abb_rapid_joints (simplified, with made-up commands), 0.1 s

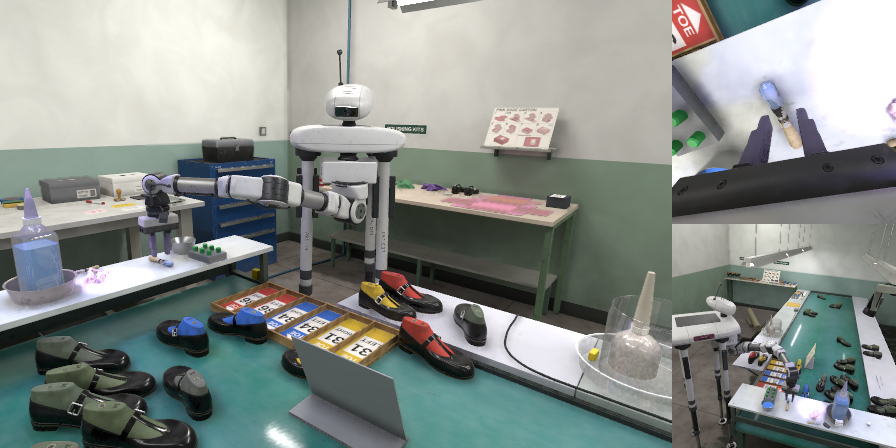R joints 45 108 101 58 69 89 -142, 424 -631 898, -1 -2 -100, 65 -76 1, 32. Torso joints 521. Base. Camera 1774 -180 1326, -97 8 -24, 8 100 2
MoveAbsJ [44.5,107.8,101.0,57.9,68.8,89.3,-141.7], v10, fine, tool0;
g_MoveTo 31.8;
Set_torso [521.1];
Set_base [0.0,0.0,0.0];

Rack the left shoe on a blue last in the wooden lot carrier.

MoveAbsJ [40.3,107.3,98.6,59.5,70.0,90.6,-117.7], v200, fine, tool0;
g_MoveTo 71.8;
Set_base [0.0,0.1,0.0];
